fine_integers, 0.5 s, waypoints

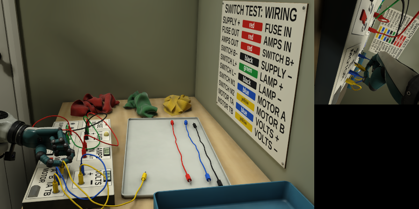R 444 -543 85, 30 -89 -34, 95 32 0, 0, tips 17 38 107, 19 52 109, 6 45 62, -10 43 56, -22 42 51. Base. Camera 404 -1344 503, 33 89 -31, 94 -35 0
44397,-54270,8540,11705,16313,-8238,0,1716,3761,10687,1894,5187,10869,621,4491,6235,-1002,4304,5584,-2191,4192,5052,0,0,0

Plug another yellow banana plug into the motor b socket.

44154,-53813,7924,11958,16740,-8027,50,1931,4942,9963,2182,4082,10120,616,4473,6312,-1041,4268,5578,-2144,4162,5073,3,3,-6
